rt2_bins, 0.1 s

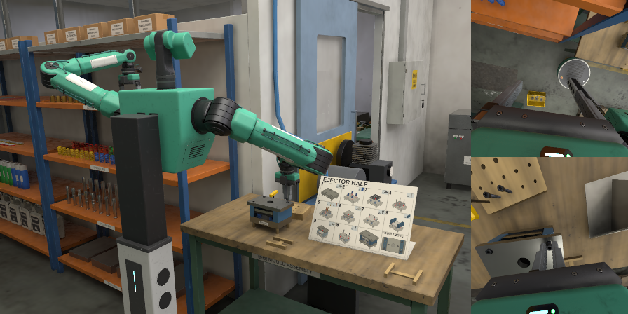R 577 -238 158, 1 -1 -100, -5 -100 1, 12. L 301 504 642, 0 0 -100, 0 -100 0, 110. Base. Camera -1069 -1122 773, 79 57 -22, 58 -82 -4

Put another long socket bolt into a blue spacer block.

0 128 128 126 128 128 128 255 128 128 128 128 128 128 0 128 128 128
